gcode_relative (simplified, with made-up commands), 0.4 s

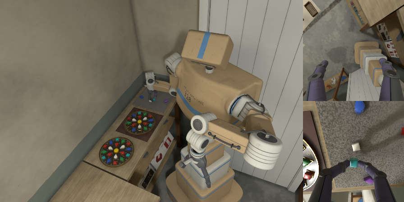R 49 -582 812, -1 -1 -100, -92 -40 1, 16, tips 0 -16 146, 0 17 146. L 312 264 1110, 0 0 -100, 0 -100 0, 126, tips 0 75 146, 0 -74 147. Base. Camera 662 647 2001, -33 -68 -66, -84 52 -12

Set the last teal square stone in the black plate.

T1 G91 G1 X64.2 Y25.3 Z6.2 A0.3 B-0.1 C14.8 S1.2
